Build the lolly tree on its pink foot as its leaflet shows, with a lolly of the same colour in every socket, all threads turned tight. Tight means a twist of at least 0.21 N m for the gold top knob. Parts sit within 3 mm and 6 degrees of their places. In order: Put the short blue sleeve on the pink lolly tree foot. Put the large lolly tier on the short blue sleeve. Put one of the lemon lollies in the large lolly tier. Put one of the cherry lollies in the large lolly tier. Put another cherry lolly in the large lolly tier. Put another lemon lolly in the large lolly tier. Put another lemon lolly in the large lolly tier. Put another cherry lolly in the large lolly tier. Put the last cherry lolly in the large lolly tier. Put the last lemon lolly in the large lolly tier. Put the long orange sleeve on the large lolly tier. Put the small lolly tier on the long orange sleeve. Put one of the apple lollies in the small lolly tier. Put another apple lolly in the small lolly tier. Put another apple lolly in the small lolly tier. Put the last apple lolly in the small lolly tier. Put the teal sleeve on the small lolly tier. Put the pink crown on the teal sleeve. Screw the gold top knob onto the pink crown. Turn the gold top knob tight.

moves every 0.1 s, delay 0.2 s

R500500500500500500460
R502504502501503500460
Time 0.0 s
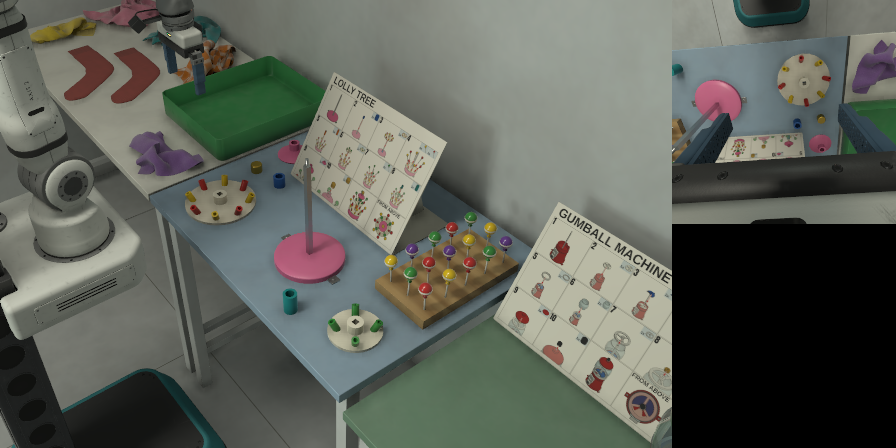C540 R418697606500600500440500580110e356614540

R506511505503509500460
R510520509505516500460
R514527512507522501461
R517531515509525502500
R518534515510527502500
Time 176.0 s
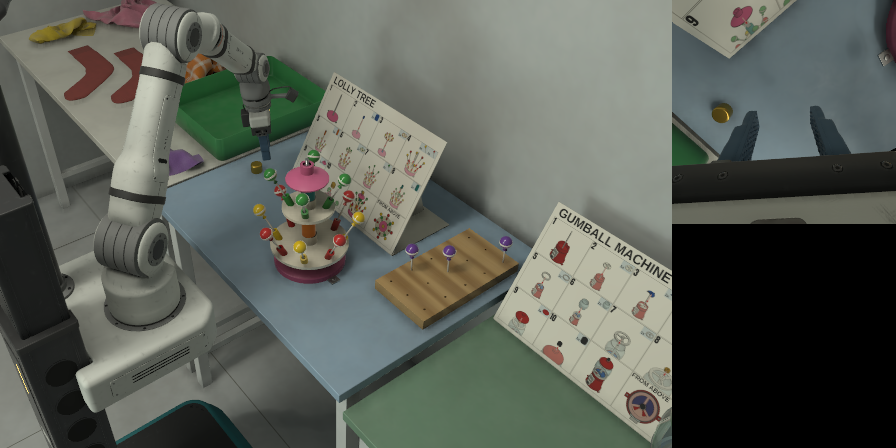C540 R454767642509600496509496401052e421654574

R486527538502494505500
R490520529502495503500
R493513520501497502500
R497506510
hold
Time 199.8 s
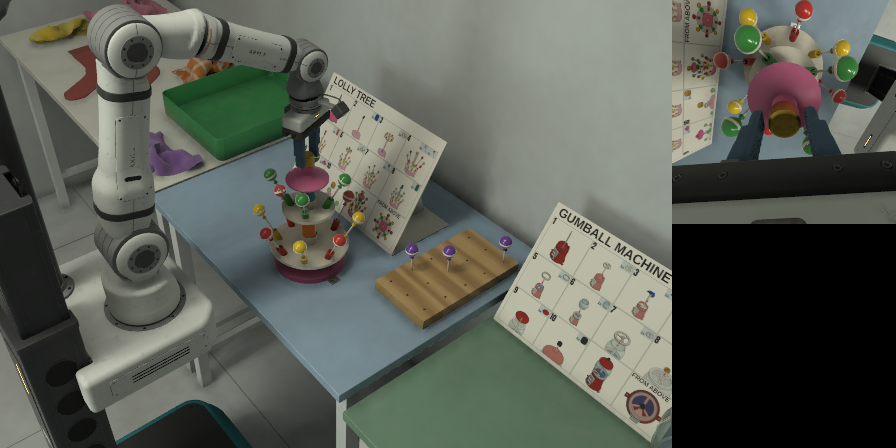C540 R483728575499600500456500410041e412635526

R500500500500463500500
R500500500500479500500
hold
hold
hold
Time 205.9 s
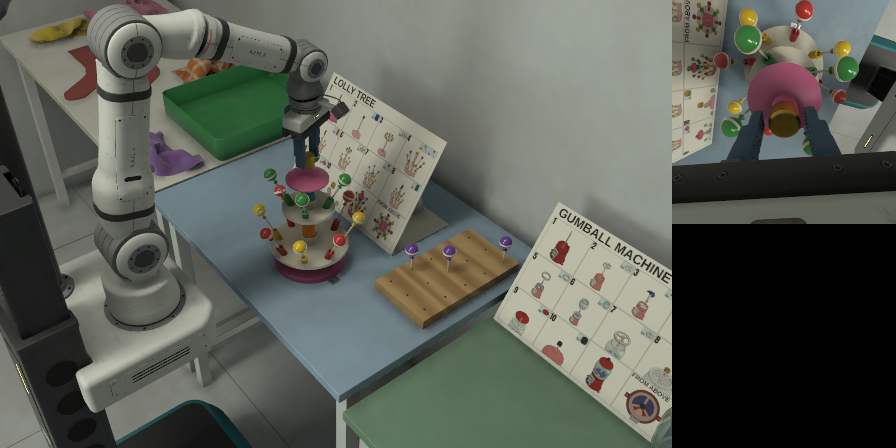C540 R483728575500600500457500410041e412635526

R499499500501464500500
R500500500501479500500
R500500499500493500500
hold
hold
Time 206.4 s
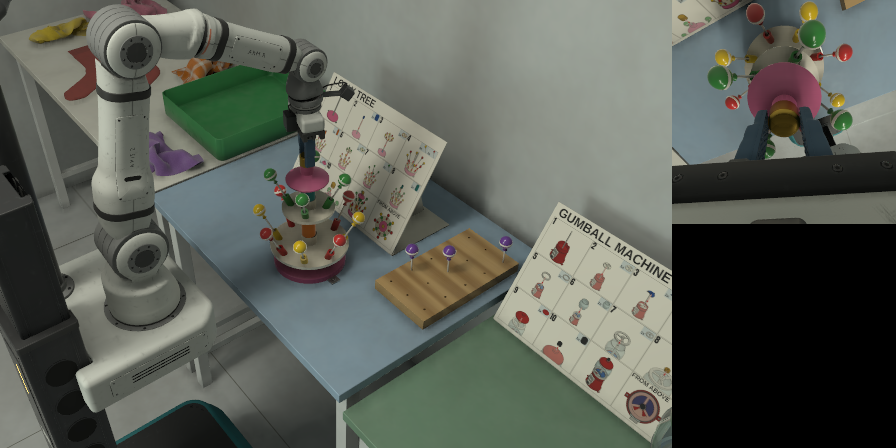C540 R483728575500600500532500405031e412635525

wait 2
R500500499500514500500
R500500499500529500500
R500500499500541500500
R500500499500549500500
R500500499500553500500
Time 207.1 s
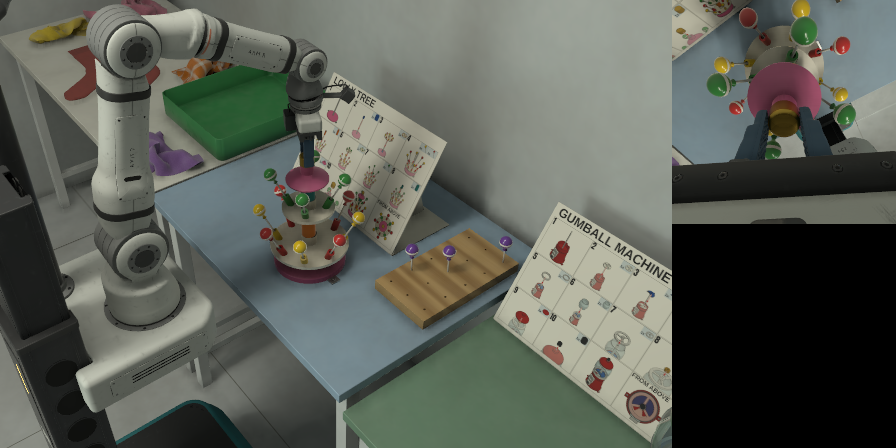C540 R483728575500600500512500401031e412635525

R500500499500554500500
R500500499500554500500
R500500500500553501500
R500500500500553501500
R500500500499554500500
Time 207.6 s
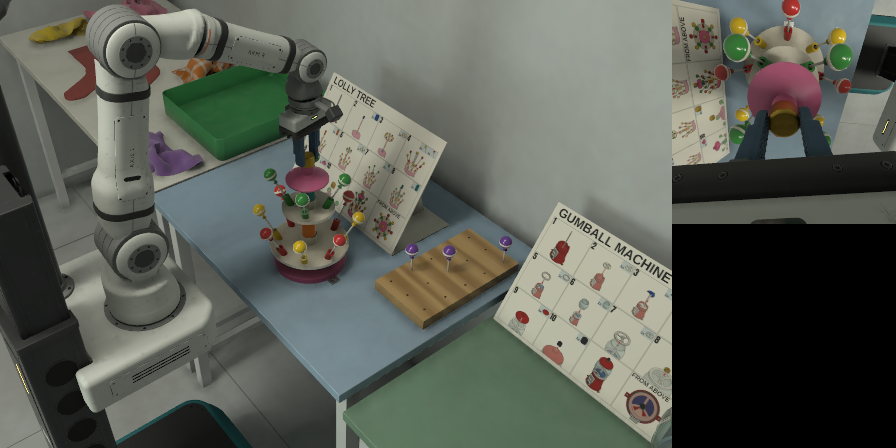C540 R483728575500600500425500434031e412635525

R500500500499554500500
R500500500500553500500
R501500500500553500500
R501500500500553500500
R501500500500553500500
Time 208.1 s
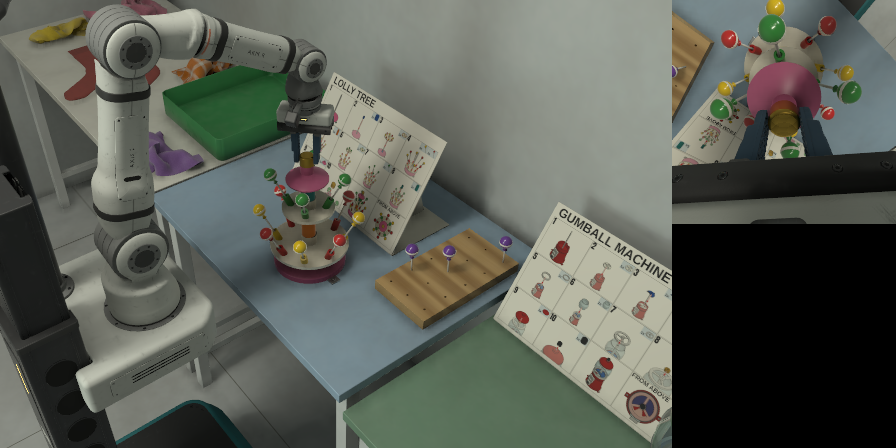C540 R483728575500600500404500528031e412635525

R501500500500553500500
R501500500500554500500
R501500500500554500500
R501500499500553500500
R500500500500493500500
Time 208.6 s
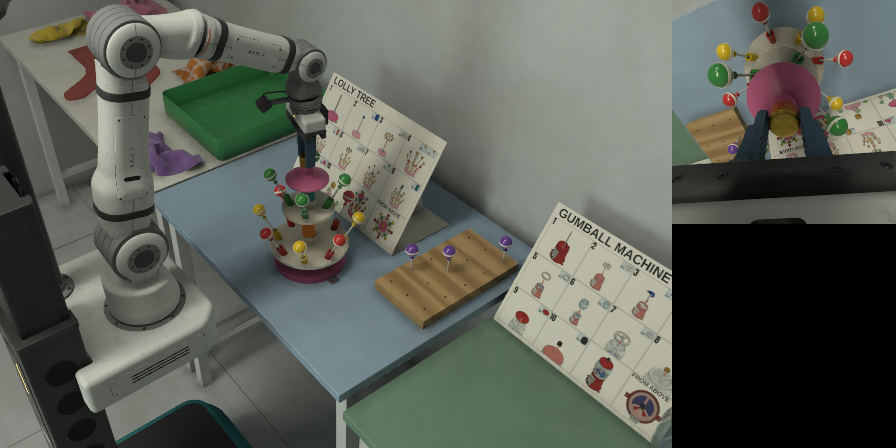C540 R483728575500600500473500596031e412635525

hold
hold
hold
hold
R500500500500504500500
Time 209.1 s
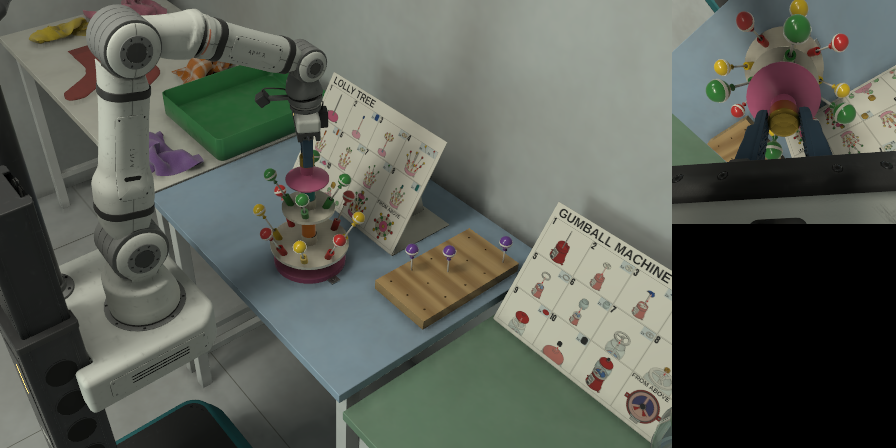C540 R483728575500600500487500599031e412635525

R500500500500508500500
R500500500500512500500
R500500500500515500500
R500500500500514500500
R500500500500511500500
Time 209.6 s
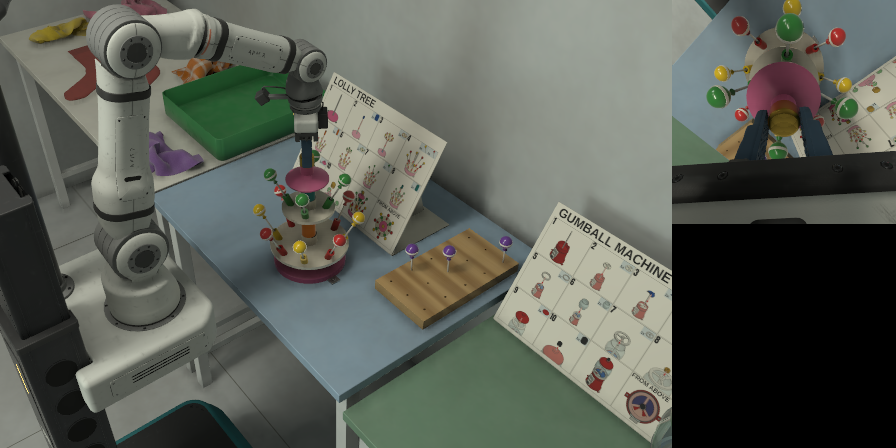C540 R483728575500600500499500600031e412635525

R500500500500507500500
hold
hold
R500500500500507500500
R500500500500513500500
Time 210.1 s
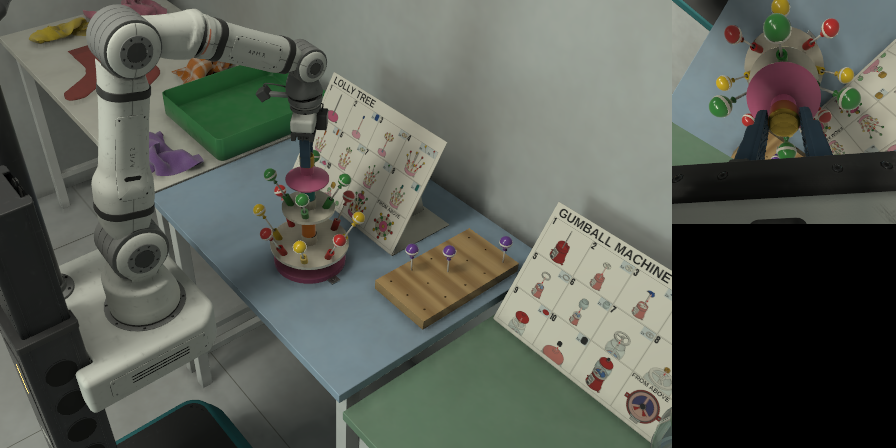C540 R483728575500600500512500599031e412635526

R500500500500510500500
hold
hold
R500500500500507500500
R500500500500513500500
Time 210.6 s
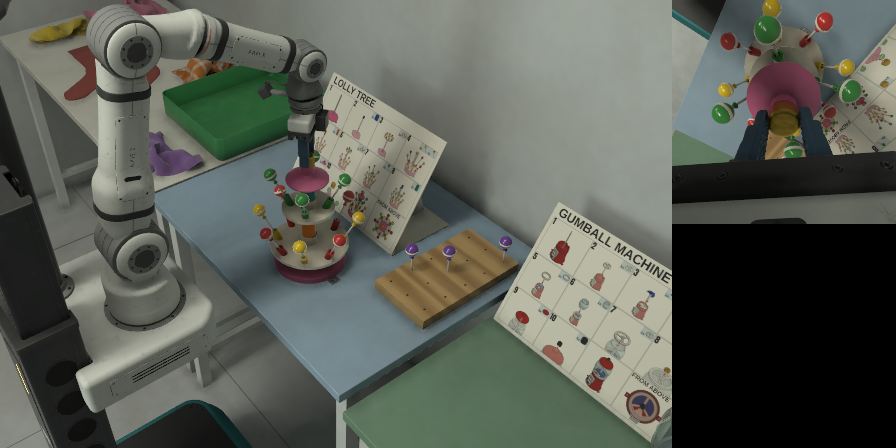C540 R483728575500600500524500597031e412635526

R500500500500510500500
hold
hold
R500500500500507500500
R500500500500513500500
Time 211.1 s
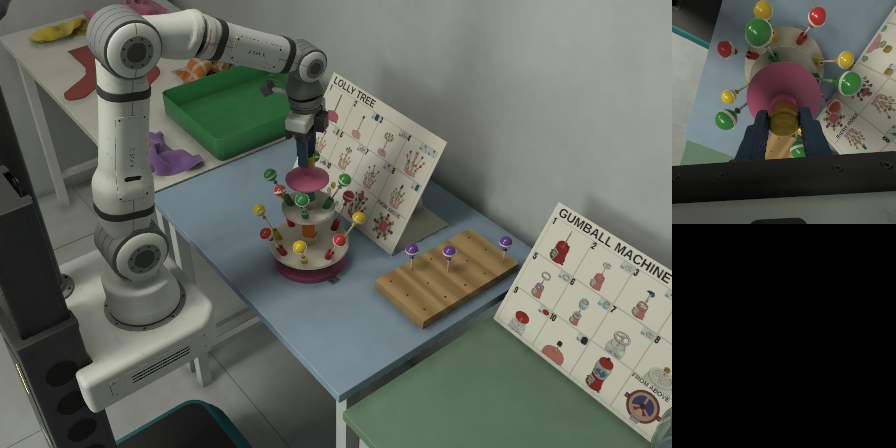C540 R483728575500600500536500593031e412635526

R500500500500510500500
hold
hold
R500499500500501500521
R500498500
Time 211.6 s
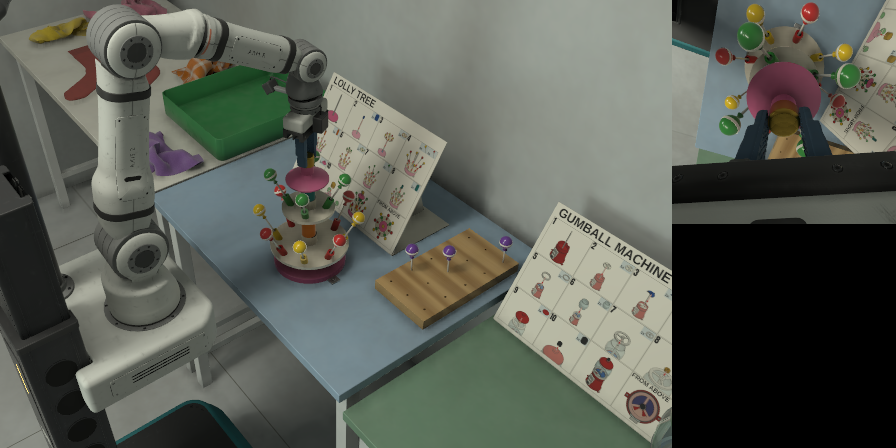C540 R483728575500600500546500589030e412635526

hold
hold
hold
hold
hold
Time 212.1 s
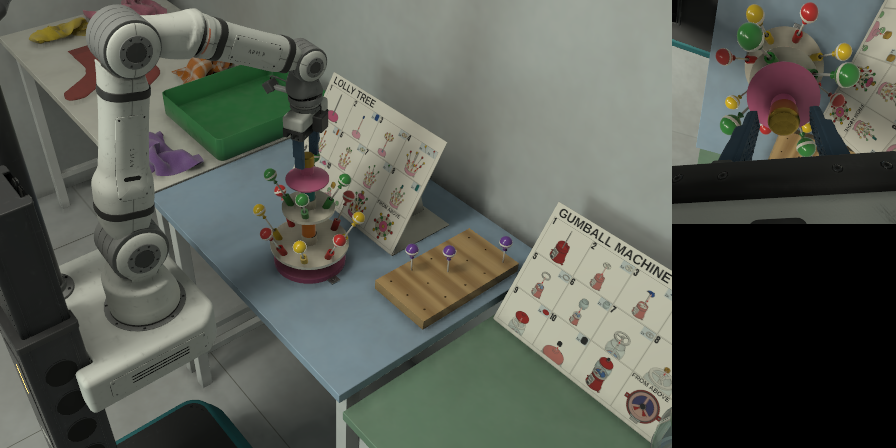C540 R483727575500600500547500588051e412635525

hold
R500490500
R500479500
R499470499
R497466498
R490468493
R482473487
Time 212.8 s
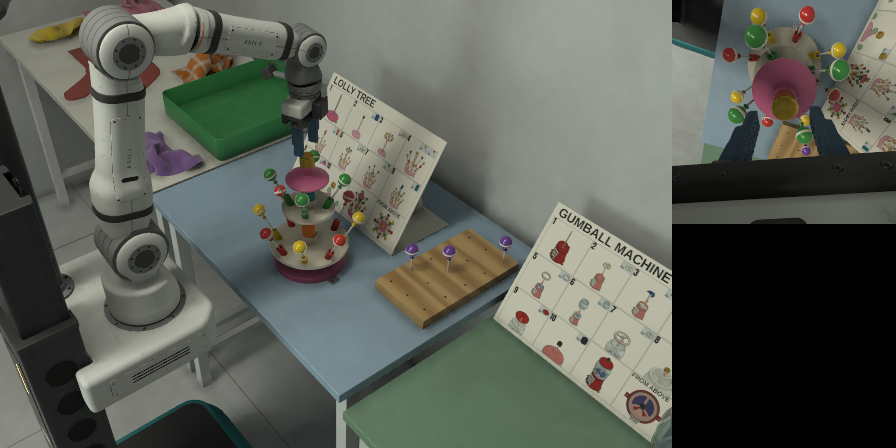C540 R483718575500600500547500588051e409635524

R476480482
R474487481
R478492484
R485494489
R493497495
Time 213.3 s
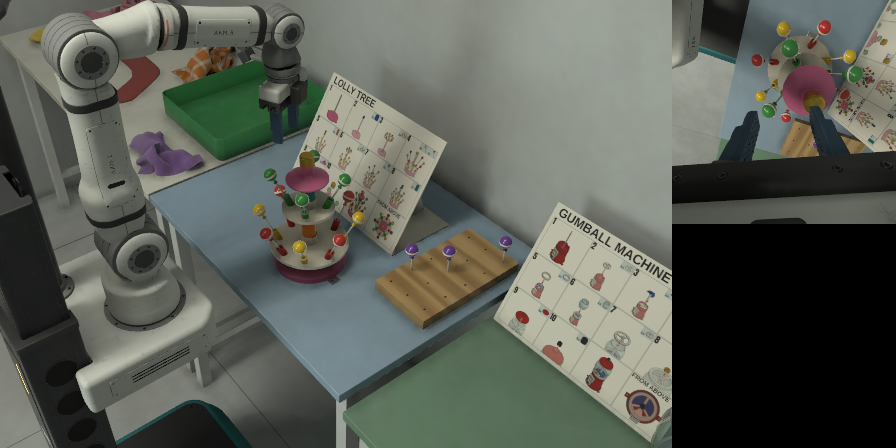C540 R472706567500600500547500588051e397634515

hold
hold
hold
hold
hold
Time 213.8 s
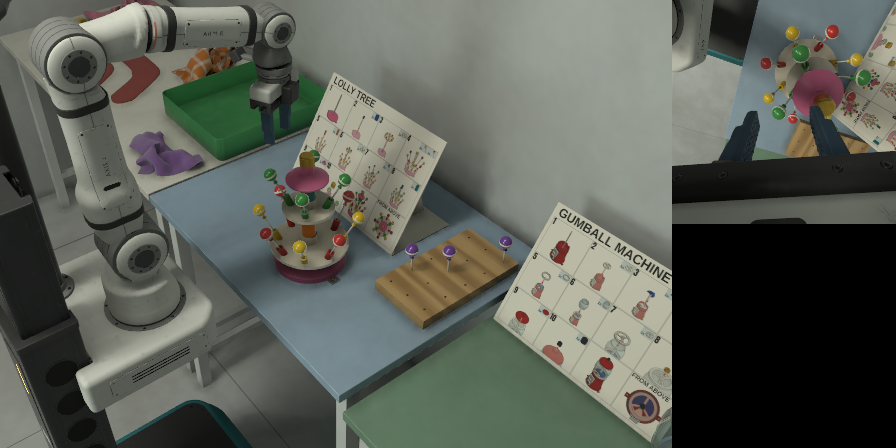C540 R469705565500600500547500588051e393634512

hold
hold
hold
hold
hold
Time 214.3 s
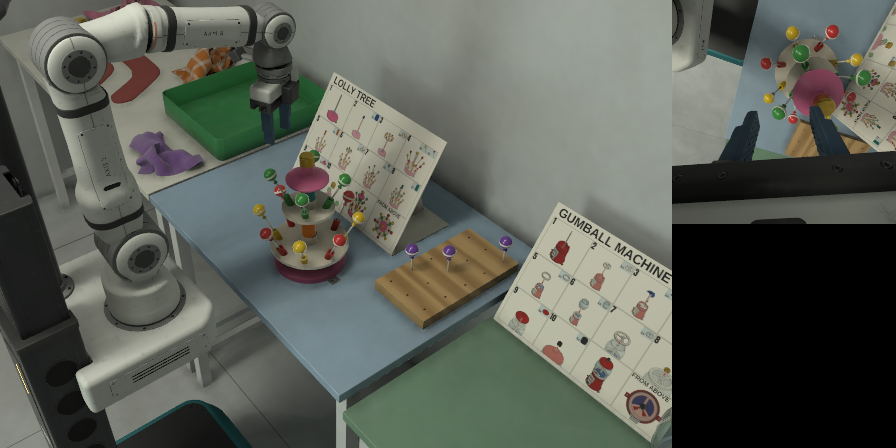C540 R469705565500600500547500588051e393634512

hold
hold
hold
hold
hold
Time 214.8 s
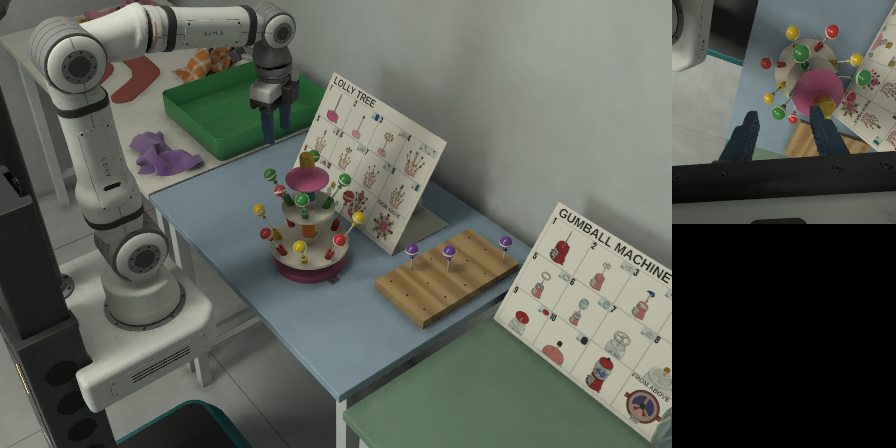C540 R469705565500600500547500588051e393634512

done
